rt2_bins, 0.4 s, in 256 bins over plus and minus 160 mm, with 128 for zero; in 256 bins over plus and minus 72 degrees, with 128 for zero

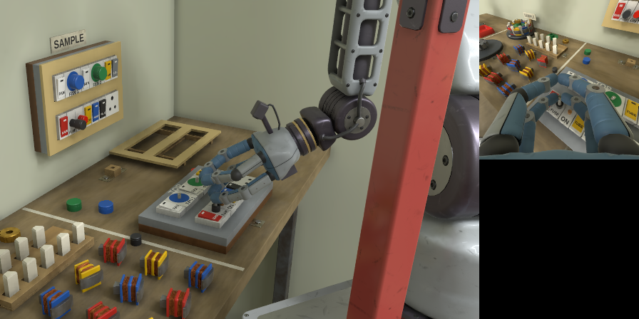R 678 117 869, 20 86 -47, 97 -23 0, 0, tips 18 -8 146, 18 5 146, -18 10 147, -18 -9 147. Base. Camera -35 469 1265, 80 -45 -40, -47 -88 5

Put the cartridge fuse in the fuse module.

0 128 128 125 128 128 128 255 128 128 128 128 128 128 128 128 128 128 128 128 128 128 128
